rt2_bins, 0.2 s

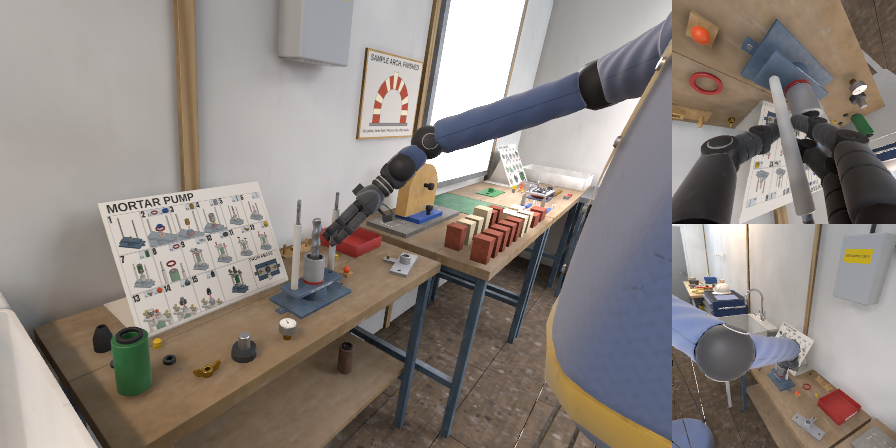R 755 -347 161, 37 57 -73, -63 74 25, 4, tips 0 -15 176, 15 17 177, -15 8 175. Base. Camera 149 402 528, 59 -74 -33, -76 -65 9

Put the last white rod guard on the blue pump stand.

0 128 128 122 128 128 128 255 128 128 128 128 128 128 128 128 128 128 128 128
